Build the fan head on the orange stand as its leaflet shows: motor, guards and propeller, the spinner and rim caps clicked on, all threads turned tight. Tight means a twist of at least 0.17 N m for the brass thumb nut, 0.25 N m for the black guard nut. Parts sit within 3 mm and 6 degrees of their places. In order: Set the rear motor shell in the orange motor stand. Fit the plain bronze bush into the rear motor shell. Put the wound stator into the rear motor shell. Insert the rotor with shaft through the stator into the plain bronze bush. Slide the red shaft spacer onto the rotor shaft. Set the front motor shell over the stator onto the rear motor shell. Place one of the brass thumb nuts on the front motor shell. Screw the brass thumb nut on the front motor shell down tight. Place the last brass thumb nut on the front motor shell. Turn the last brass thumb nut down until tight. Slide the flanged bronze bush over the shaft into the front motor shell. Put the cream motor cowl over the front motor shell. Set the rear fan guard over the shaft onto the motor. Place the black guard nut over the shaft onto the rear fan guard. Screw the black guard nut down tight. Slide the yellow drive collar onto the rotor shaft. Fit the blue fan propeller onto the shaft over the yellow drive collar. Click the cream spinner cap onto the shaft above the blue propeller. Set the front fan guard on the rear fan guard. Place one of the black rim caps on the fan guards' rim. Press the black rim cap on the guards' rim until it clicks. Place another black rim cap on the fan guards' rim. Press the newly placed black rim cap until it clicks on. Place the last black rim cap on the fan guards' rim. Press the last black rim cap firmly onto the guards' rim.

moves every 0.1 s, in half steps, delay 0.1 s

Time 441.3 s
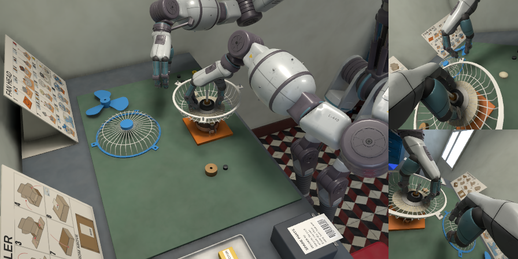C543 R467667505497598480482480404028t521534653i533582654m509583654e553650611 L506675481501600502599499515059t522482653i534403655m509402655e595635385

L501502503495430502500t500495500i500505500m500506500
L501500503495470502500t500492500i500508500m500509500
L499498497496494500500t499489500i500511500m500510500
Lt500501500i500510500m500506500
Li500505500m500506499
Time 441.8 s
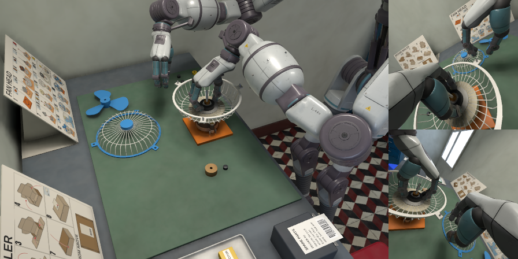C543 R467667506497598480482480404028t521534653i533582654m509583654e553650611 L506675481500600501585500553044t522477654i534413655m509412655e589643399

Lt499495499i499501500m500502499
Lt500485498i499502499m500504498
Lt500479496i499505498m500506497
Lt501478496i499507498m500508497
L498500499500502500500i499508498
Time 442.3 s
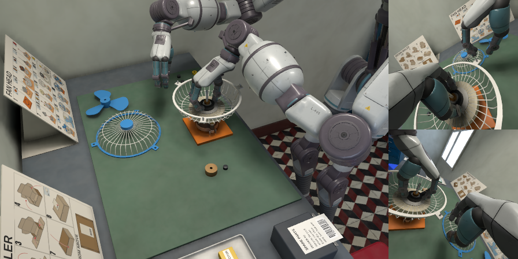C543 R467668506497598480482480404028t521534653i533582654m509583654e553650611 L506675481500600500585500553042t522476653i534414654m509413654e589643399

L498500499500516500500t500480496
L498500499500534500500
L498500499500558500500e518466437
L498500499500578500500
L499498497502588501500
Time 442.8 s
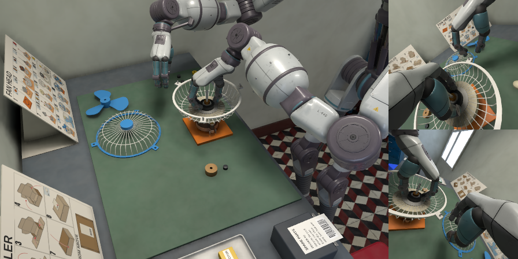C543 R467668506497598480482479404028t521534653i533582654m509583654e553650611 L506675482500600499596500526041t522476653i534414654m509413654e591639393

L499498497502592501500e526442421
L498498499504592500500
L498498499504590500500
L498498499504586500500
L498498499503582499500
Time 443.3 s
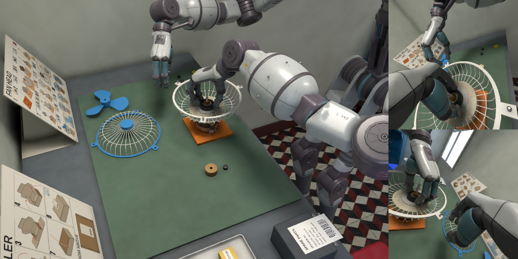C543 R467668505497598480482480404028t521534653i533582654m509583654e553650611 L506675482500600499586500450041t522475653i534414654m509413654e595625376

L496498498503560499500e482448483
L496498498504530500500
hold
hold
L497498501501504498500
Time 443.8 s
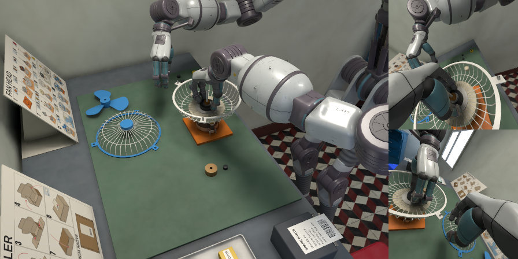C543 R467668506497598480482480404028t521534653i533582654m509583654e553650611 L506675482500600500564500423041t523475653i534414654m509413654e593616372

L497498501500530500500
L497498501500554500500
L497498501502546501500
hold
hold
